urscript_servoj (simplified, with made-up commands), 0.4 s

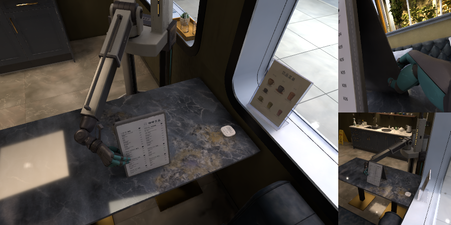R joints -10 69 310 87 -69 -54, 775 354 118, -38 79 -47, 75 56 34, 22, tips 15 30 121, 24 68 123, 6 66 122, -8 29 69, -18 31 62. Torso joints 697. Camera 1211 704 1024, -64 -22 -74, -36 93 3
servoj([-0.1746, 1.2030, 0.310, 1.5213, -1.2081, -0.9343])
rq_move(196)
set_thumb([0.015, 0.030, 0.121])
set_index([0.024, 0.068, 0.123])
set_middle([0.006, 0.066, 0.122])
set_ring([-0.008, 0.029, 0.069])
set_little([-0.018, 0.031, 0.062])
set_torso([0.697])

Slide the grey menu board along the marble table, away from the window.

servoj([-0.1348, 1.2279, 0.317, 1.4992, -1.2468, -0.9104])
rq_move(177)
set_thumb([0.015, 0.026, 0.122])
set_index([0.024, 0.070, 0.123])
set_middle([0.006, 0.070, 0.123])
set_ring([-0.008, 0.031, 0.076])
set_little([-0.018, 0.031, 0.069])
